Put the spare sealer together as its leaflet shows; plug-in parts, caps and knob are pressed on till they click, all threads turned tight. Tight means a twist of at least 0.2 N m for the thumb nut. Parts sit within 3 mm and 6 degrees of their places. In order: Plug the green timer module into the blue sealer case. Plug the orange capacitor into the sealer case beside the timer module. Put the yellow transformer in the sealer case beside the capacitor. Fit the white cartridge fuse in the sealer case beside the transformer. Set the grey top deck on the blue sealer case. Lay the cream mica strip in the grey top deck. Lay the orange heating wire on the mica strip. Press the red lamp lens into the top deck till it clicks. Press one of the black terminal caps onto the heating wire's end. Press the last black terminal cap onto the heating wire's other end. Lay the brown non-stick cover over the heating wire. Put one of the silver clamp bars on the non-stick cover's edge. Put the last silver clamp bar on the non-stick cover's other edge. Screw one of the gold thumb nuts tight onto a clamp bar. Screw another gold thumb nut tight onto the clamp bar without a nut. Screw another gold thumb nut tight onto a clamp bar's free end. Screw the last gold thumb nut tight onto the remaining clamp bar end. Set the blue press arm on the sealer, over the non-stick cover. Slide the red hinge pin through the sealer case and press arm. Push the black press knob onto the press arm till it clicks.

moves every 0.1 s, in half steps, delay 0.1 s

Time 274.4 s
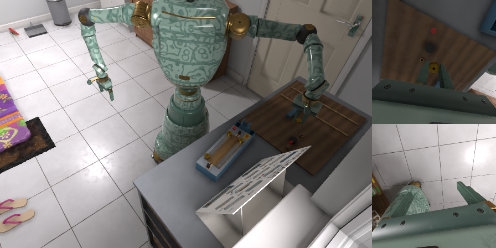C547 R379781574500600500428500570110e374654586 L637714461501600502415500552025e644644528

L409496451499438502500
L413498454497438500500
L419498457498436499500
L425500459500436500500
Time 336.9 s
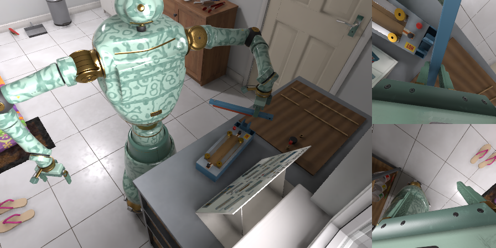C547 R353781414500600500400500507110e341654420 L591714472500600501521499598023e587654543

L466488475502438501500
L465490474500438503500
L464492471500438503500
L464494471499438502500
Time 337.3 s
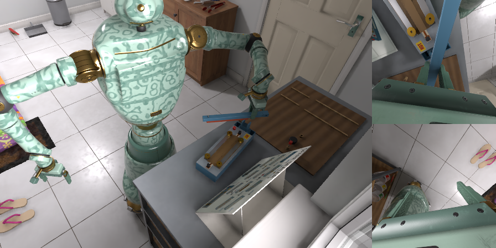C547 R353781414500600500400500507110e341654420 L584712466500600502474499596023e588659536

L461500468499438502500
L459506469500442503500
L462516471499450504500
L469524475499458502500
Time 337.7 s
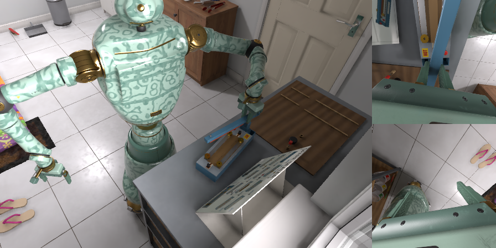C547 R353781414500600500400500507110e341654420 L576713459499600502434498575023e588663528

L478530482499474502500
L488532490499490502500
L494524498
hold
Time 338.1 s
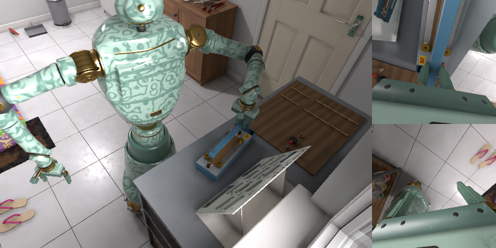C547 R353781414500600500400500507110e341654420 L572720456499600502422498563023e587667525

hold
L500498500
L500498500497498500500
hold
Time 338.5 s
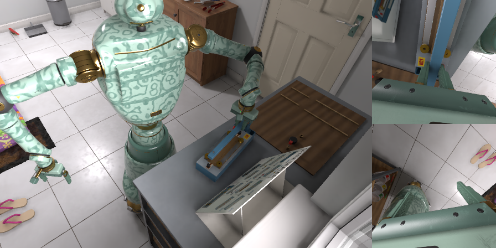C547 R353781414500600500400500507110e341654420 L572721456499600502423498563023e587668526

hold
L498504499499500502500
L500510497
L498510499
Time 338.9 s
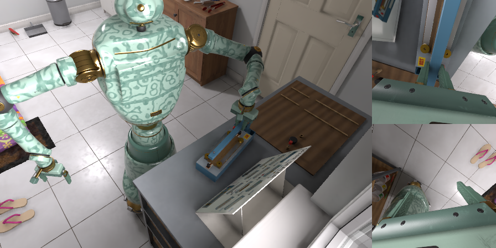C547 R353781414500600500400500507110e341654420 L572722456499600501422499563023e587668526

L498506499
L500506500
L499510502
L499514502
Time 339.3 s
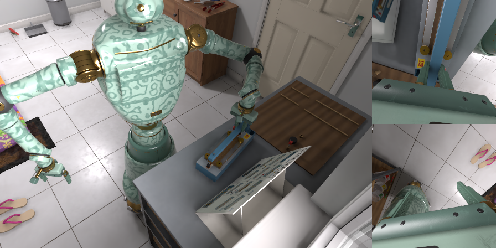C547 R353781414500600500400500507110e341654420 L572724455499600501422499563023e587669526

L500516500
L500518500
L498520499
L498512499
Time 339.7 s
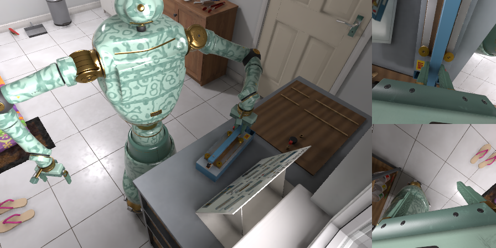C547 R353781414500600500400500507110e341654420 L572728456499600501422499563023e586671526

hold
hold
L500498503499500502500
hold
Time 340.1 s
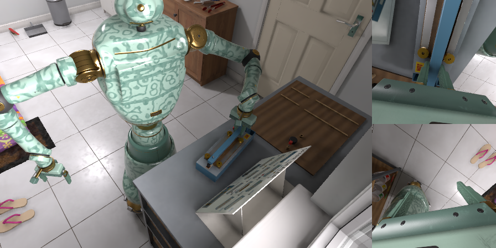C547 R353781414500600500400500507110e341654420 L572729455499600500422499563023e586671526

hold
L500500500500500500510
hold
hold
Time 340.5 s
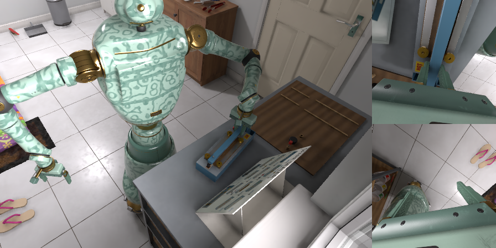C547 R353781414500600500400500507110e341654420 L572729456499600500422499563033e586671526

hold
hold
L500490500
L499478502
L499468502
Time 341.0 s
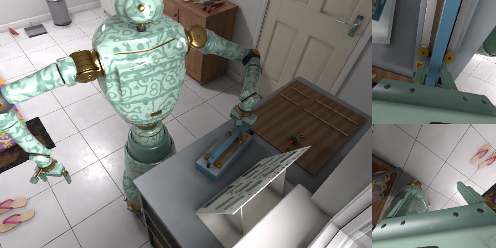C547 R353781414500600500400500507110e341654420 L572727456498600500422499563033e586670526

L504464501
L520458498500498500500
L542456493497496500500
L577462488493490502500
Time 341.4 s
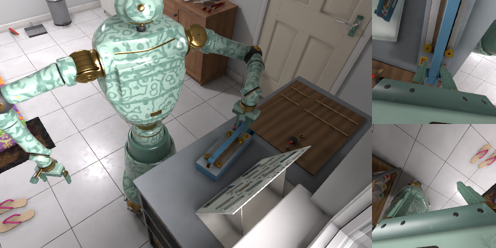C547 R353781414500600500400500507110e341654420 L576719455499600499421499561033e588666527

L609470484488482505490
L626484479485476509500
L631494479484474507500e498510493
L631504479484472507500
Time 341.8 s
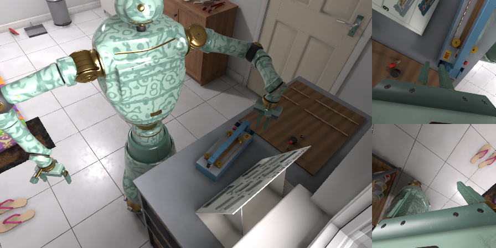C547 R353781414500600500400500507110e341654420 L602715451494599489412500548023e588664527

L633514477482472509500
L627524478484476507500
L613536482489482504500
L578542487493490502500
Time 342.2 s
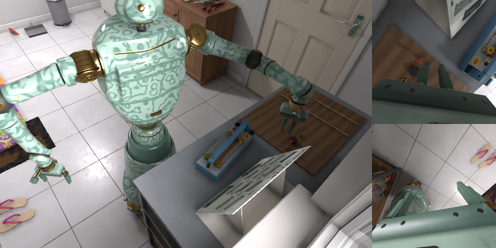C547 R353781414500600500400500507110e341654420 L629719447490597477405498532023e588668514

L542540493
L518524497
L506508499501498496500
hold
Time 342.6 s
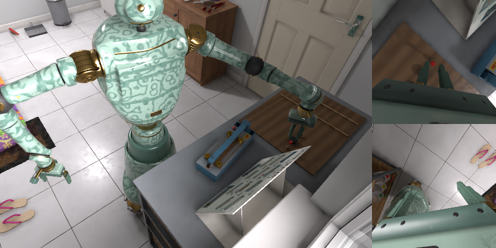C547 R353781414500600500400500507110e341654420 L634725446491597476405498531023e587670508

hold
L500512503
L500526503
L500536500
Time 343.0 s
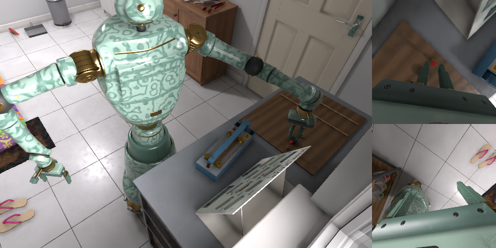C547 R353781414500600500400500507110e341654420 L634728446491597476405499530023e586671508

L500540500
L500532500
L500520500
hold
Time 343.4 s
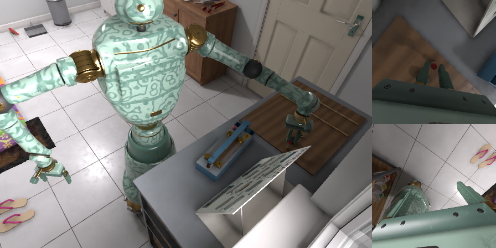C547 R353781414500600500400500507110e341654420 L634734446491597476405499530023e585673506

L499502502
hold
L500498500498500499476
L500498500
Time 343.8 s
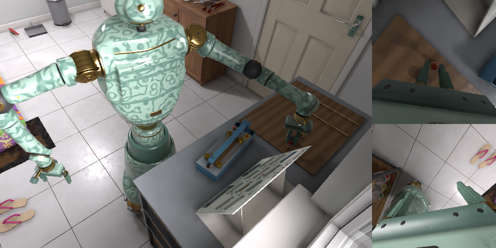C547 R353781414500600500400500507110e341654420 L634735446492597476405500530013e585673507

L500500500500500500500
hold
hold
hold
L499488502
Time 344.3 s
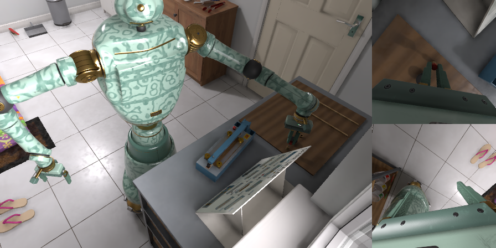C547 R353781414500600500400500507110e341654420 L634735446492597476405500530013e585673507

L499476502
L500468503
L497464503
L484464516
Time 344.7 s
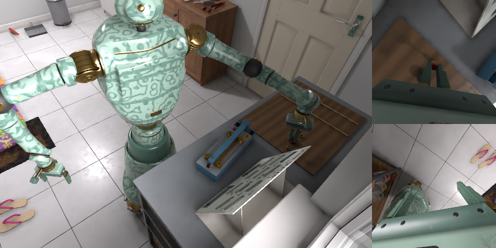C547 R353781414500600500400500507110e341654420 L634730446492597476405500530013e586671509

L469468534
L445470558497506495500
L425472576493512489500
L417478582488518483500
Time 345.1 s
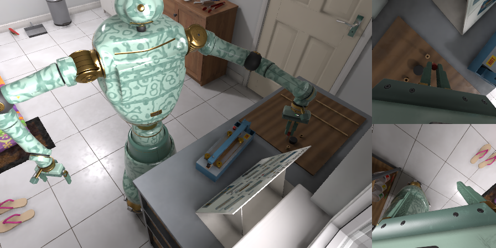C547 R354781413500600500400500507110e341654420 L626723455496597474406504533013e587666533

L419484576487526479500
Re500502500 L423494566486532470500e487322582
L430504559485536462500
L441508555483536460500
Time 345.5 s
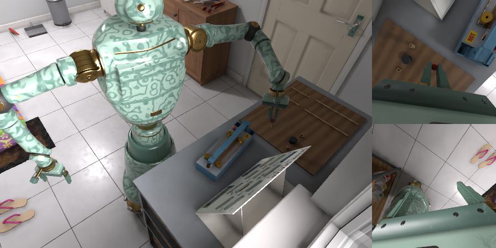C547 R353781414500600500400500507110e341654420 L610721470510593465417527548013e583634552

L452512543486534463500
L463512532490530465500
L466516529492528462500
L468516526492528457500
